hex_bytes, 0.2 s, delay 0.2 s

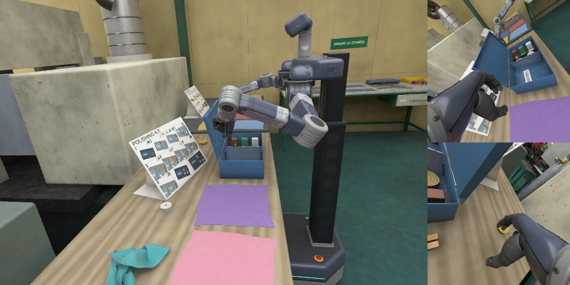R 6 498 1615, 1 100 0, -83 0 -55, 79, tips 15 0 125, 24 93 126, 6 94 125, -10 40 66, -21 39 60. L 30 334 941, -3 98 18, 16 18 -97, 36, tips 15 -21 124, 24 -72 125, 6 -72 126, -10 -40 66, -22 -39 59. Base. Camera 603, -3 35 94, 100 8 0

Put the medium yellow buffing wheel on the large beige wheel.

75E97C89E81080F82D2DE800800800800800800800800800800800800800800800800800800800800800A0E800800800800800800800800800800800800800800800800800800
